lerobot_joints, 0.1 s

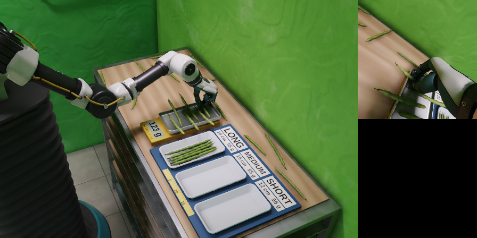R joints 37 15 65 5 -70 16, 612 -384 64, -5 5 -100, 93 -36 -7, 7, tips 15 34 125, 24 57 126, 7 55 126, -10 40 66, -21 39 60. Torso joints 428. Base. Camera -278 -1133 966, 54 54 -65, 70 -71 0
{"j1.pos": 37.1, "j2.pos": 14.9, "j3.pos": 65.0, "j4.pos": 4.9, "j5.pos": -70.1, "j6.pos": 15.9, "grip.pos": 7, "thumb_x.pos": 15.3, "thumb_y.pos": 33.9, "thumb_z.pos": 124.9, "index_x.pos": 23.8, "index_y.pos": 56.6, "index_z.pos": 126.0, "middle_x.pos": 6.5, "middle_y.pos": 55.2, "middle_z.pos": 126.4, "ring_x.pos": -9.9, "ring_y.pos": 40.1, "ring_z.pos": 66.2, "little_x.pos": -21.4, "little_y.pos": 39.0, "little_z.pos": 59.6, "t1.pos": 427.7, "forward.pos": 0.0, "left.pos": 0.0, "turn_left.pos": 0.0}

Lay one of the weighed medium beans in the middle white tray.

{"j1.pos": 37.1, "j2.pos": 14.9, "j3.pos": 65.0, "j4.pos": 4.9, "j5.pos": -70.1, "j6.pos": 15.9, "grip.pos": 0, "thumb_x.pos": 15.3, "thumb_y.pos": 37.9, "thumb_z.pos": 123.9, "index_x.pos": 23.8, "index_y.pos": 55.6, "index_z.pos": 125.0, "middle_x.pos": 6.5, "middle_y.pos": 54.2, "middle_z.pos": 124.4, "ring_x.pos": -9.9, "ring_y.pos": 40.1, "ring_z.pos": 64.2, "little_x.pos": -21.2, "little_y.pos": 39.1, "little_z.pos": 59.4, "t1.pos": 427.7, "forward.pos": 0.0, "left.pos": 0.1, "turn_left.pos": 0.0}
